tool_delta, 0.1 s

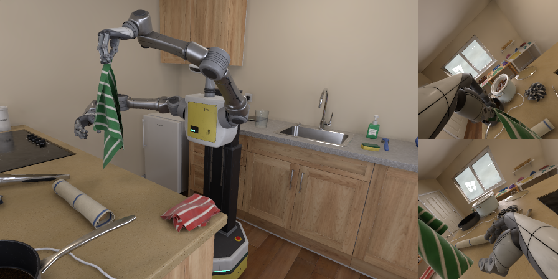R -532 310 1115, 67 41 -62, -67 0 -74, 42, tips 14 21 134, 25 80 135, 6 80 136, -11 81 132. L -383 -8 959, -14 94 -33, 57 34 75, 0, tips 17 -42 135, 26 -54 136, 6 -52 136, -11 -52 132. Base. Camera 1400, 1 28 96, 100 -4 0

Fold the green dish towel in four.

R500500500500500500501t500501501i500500500m500500500 L500500500500500500501t502482493i497511496m500505497r500500500 B500500500
